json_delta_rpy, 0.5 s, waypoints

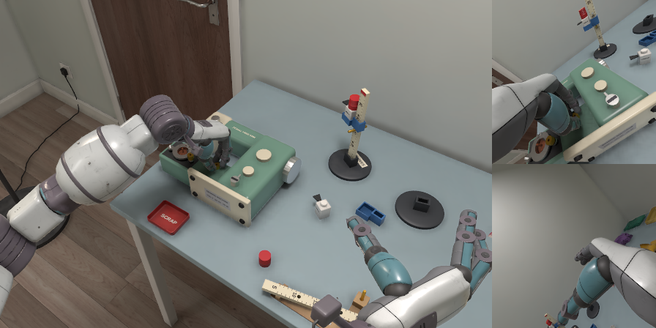R 710 -155 450, 87 47 -15, 49 -86 13, 119, tips 21 -14 152, 30 130 154, 6 130 155. L 912 367 93, 2 -1 -100, -100 10 -2, 7, tips 22 -43 153, 34 -71 155, 9 -69 154. Base. Camera 314 -179 931, 55 41 -72, 58 -82 -2

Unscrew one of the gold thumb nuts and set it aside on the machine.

{"right": {"position": {"x": -0.1, "y": -0.4, "z": -0.1}}, "left": {"position": {"x": 0.1, "y": -0.1, "z": -0.8}, "rotation": {"roll": -0.1, "pitch": 0.0, "yaw": 0.1}, "grip": 0.09, "thumb": {"thumb_x": 0.3, "thumb_y": 2.3, "thumb_z": 0.2}, "index": {"index_x": -0.7, "index_y": -2.4, "index_z": 0.1}, "middle": {"middle_x": 0.0, "middle_y": -3.0, "middle_z": 0.0}}, "base": {"forward": 0.0, "left": -0.1, "turn_left": 0.0}}
